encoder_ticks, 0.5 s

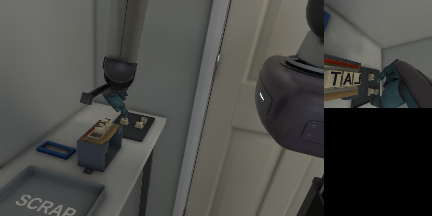R joints -19 68 -27 103 83 -19 -52, 512 -158 118, -24 -41 -88, 85 -52 1, 16, tips 15 25 124, 15 69 126, 6 43 74, -10 40 66, -21 39 60. Torso joints 871. Base. Camera 223 472 465, 22 -88 -42, -95 -29 12
1832,2819,1742,3221,2992,1833,1460,16,15,25,124,15,69,126,6,43,74,-10,40,66,-21,39,60,871,0,0,2048

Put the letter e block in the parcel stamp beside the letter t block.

2015,2847,1851,3082,3350,1686,1178,16,15,26,124,15,68,126,6,43,74,-10,40,66,-21,39,59,871,0,0,2048
